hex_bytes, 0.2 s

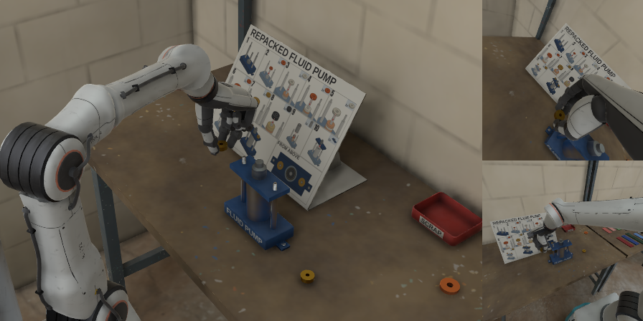R -44 946 1321, 0 100 -1, 61 0 79, 21, tips 21 43 176, 34 85 178, 9 85 178, -15 60 80, -31 60 72. Base. Camera 1104, 0 60 80, 100 0 0

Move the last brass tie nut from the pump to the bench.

94E8329E17FB8018D6F49800800800800800800800800800800800800800800800800800800
